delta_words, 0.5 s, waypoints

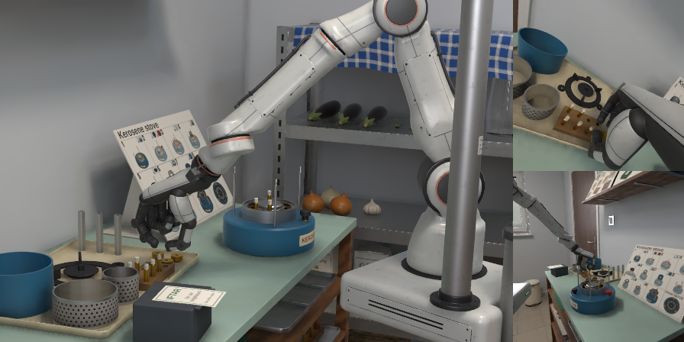R -186 541 1694, -5 100 3, -88 -6 46, 6, tips 24 47 155, 25 87 157, 9 61 105, -14 58 94, -30 56 85. Base. Camera 607, 0 21 98, 100 -2 0

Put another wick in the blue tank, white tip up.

R left 8 down 26 near 3 close 1t500500500i500500500m500500500r500500500l500500500 B500500500
